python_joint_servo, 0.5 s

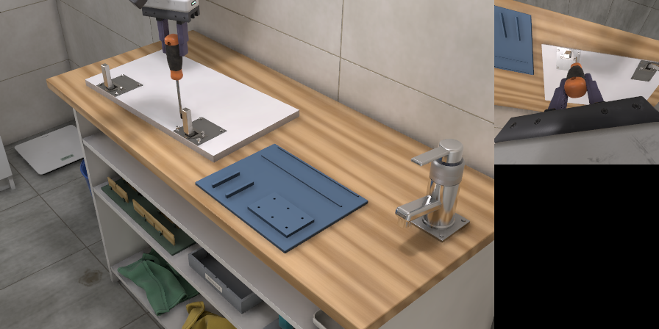R joints -69 111 92 78 69 92 -53, 752 282 223, 0 0 -100, -70 72 0, 31. Torso joints 609. Camera 481 -944 778, 27 78 -57, 94 -35 -4
arm.servo_j([-1.213, 1.940, 1.608, 1.360, 1.201, 1.610, -0.920])
arm.gripper.move(0.031)
torso.move(0.609)

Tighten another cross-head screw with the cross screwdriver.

arm.servo_j([-1.246, 1.930, 1.601, 1.419, 1.210, 1.598, -1.984])
arm.gripper.move(0.022)
